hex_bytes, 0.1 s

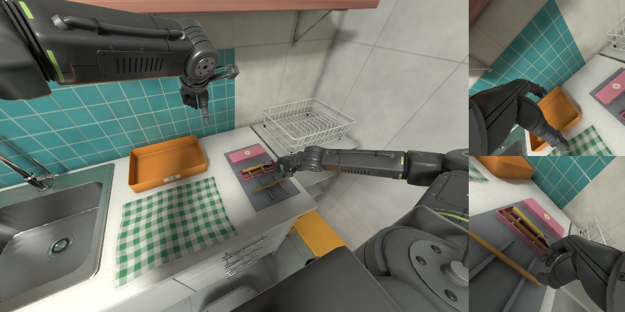R 203 534 431, 1 100 0, -40 0 92, 18, tips 12 24 104, 20 55 105, 6 55 105, -8 34 55, -18 32 50. L -98 240 425, 0 100 0, 39 0 -92, 81, tips 13 11 103, 20 -89 104, 6 -90 105, -8 -34 56, -18 -33 50. Base. Camera 588, 0 70 71, 100 0 0

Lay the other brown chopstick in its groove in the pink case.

7FA7FE800800800800C64800800800800800800800800800800800800800800800800800800800800800000800800800800800800800800800800800800800800800800800800
